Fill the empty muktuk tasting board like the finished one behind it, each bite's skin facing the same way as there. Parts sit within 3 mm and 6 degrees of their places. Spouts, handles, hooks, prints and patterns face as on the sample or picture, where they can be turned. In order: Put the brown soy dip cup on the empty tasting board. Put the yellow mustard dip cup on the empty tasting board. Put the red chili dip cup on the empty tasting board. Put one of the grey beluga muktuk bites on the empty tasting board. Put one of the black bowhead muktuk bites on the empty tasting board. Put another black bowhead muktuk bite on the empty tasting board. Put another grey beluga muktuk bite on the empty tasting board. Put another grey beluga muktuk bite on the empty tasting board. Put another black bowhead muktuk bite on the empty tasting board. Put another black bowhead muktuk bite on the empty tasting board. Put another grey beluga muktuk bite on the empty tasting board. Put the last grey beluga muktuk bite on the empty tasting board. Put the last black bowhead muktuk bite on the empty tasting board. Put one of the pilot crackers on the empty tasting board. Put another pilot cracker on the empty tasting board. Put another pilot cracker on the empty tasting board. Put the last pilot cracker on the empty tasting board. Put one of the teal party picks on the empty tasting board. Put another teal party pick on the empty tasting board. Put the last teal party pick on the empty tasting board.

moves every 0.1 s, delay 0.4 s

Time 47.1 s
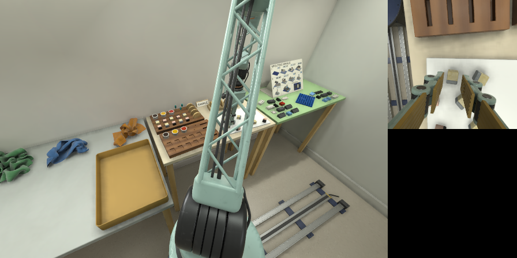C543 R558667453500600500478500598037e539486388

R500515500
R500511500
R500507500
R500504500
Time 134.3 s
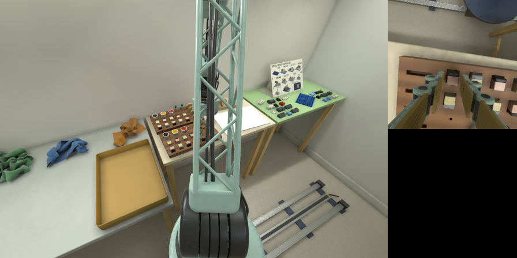C543 R514664421500600500409500458034e511471374

R531501560501530500500
R531501562501530499500
R531502563501530499500
R531501561502530498500
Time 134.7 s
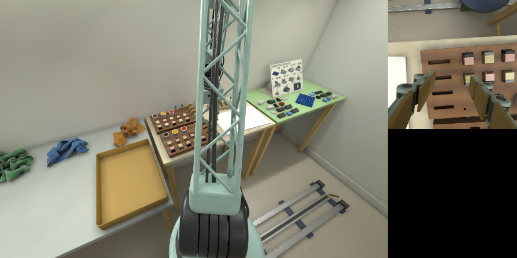C543 R521655436499600499402499483073e516471373

R531501561503530498500
R530501562503530499500
R531502563502530499500
R532502562502529499500
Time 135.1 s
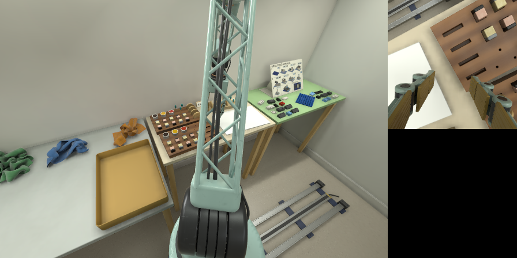C543 R534655460499600498403499525073e523481385

R531502562502529498500
R531502561503530498500
R530502560503529498500
R526503553503525499500
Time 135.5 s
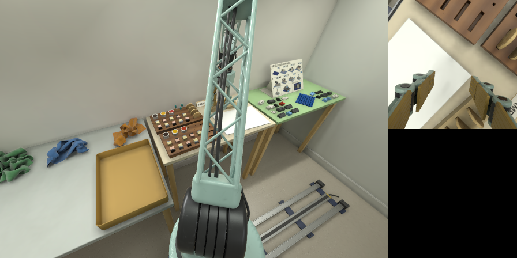C543 R549654488499600498426501567073e532498401

R520506543503520499500
R513508527503514499500
R507511515503507499500
R503509506
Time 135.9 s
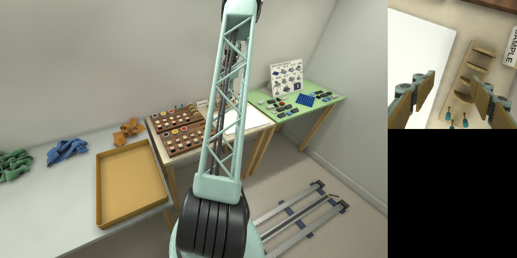C543 R561654512499600497458502591073e538517414

hold
hold
hold
R500504500
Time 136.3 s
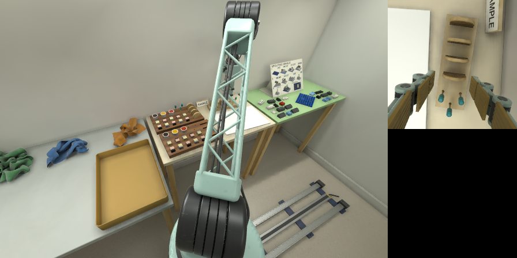C543 R566657521499600498474502597073e541525418

R500508501
R500513501
R500517500
R500520500
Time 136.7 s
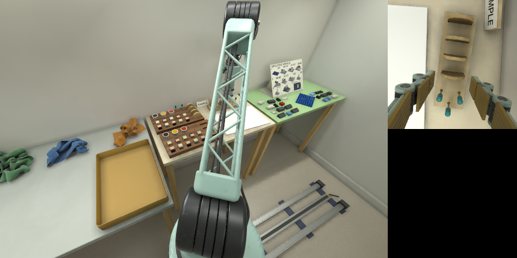C543 R566658522500600500474500596073e541524418

R500521500
R500519501
R500516500
R500510500
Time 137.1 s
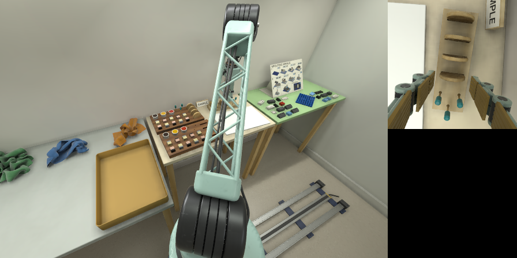C543 R566664522500600500474500596073e541527419

R500505500
hold
hold
R500500500500500500487
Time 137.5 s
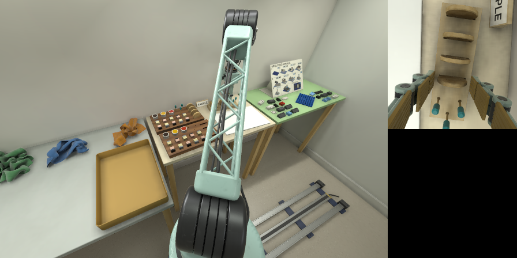C543 R566671522500600500474500596073e541531421

hold
R500500500
hold
hold
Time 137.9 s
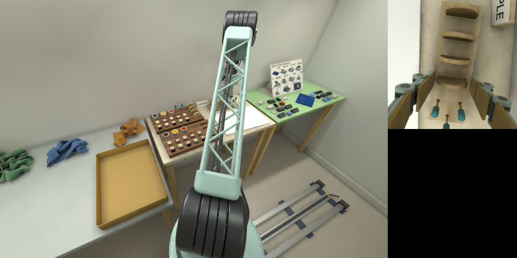C543 R566672522500600500474500596073e541531421

hold
R500496500
R500490500
R499476499500499500500
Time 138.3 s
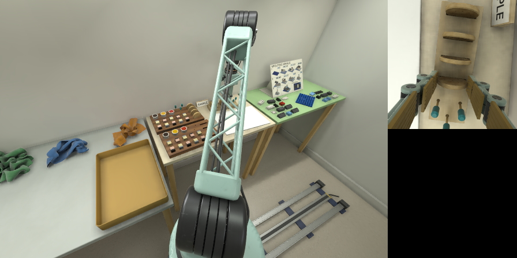C543 R566672522500600500474500596060e541531421

R497464496500497500500
R490457487500491500500
R483459478500483500500
R473471466499474500500
R467484457499467500500
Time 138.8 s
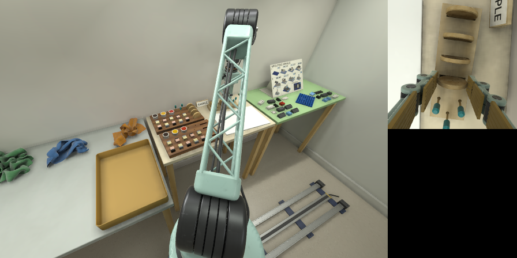C543 R566668522500600500473500596060e541529420

R462495451498462500500
R462497450498461500500
R461500450498461500500
R461500450498461500500
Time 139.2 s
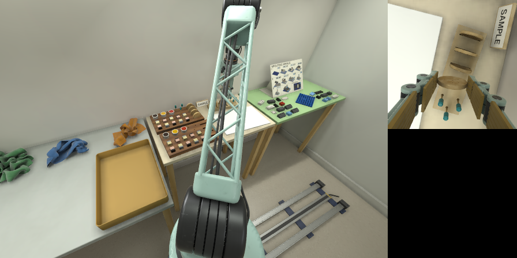C543 R560652514500600501453499588060e536512411

R462500450497462500500
R462501450497461500500
R462507450497461501500
R463515451497463501500
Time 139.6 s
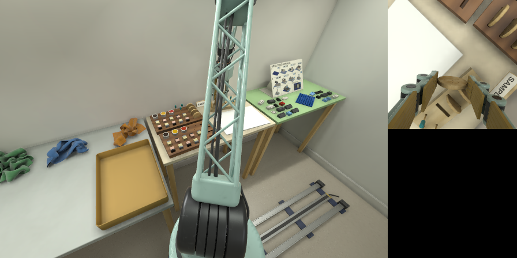C543 R542651491501600502411500545060e525492396

R467527458497467501500
R473533466498473501500
R484528478498483501500
R492517488498491501500
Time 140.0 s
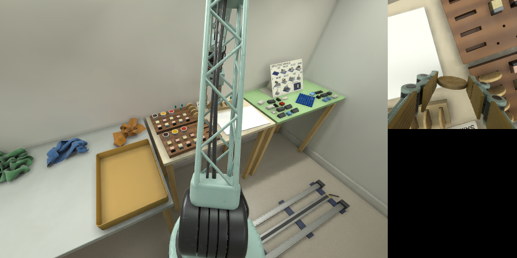C543 R526652472501600502400501491060e516482388

R497506496
hold
hold
hold
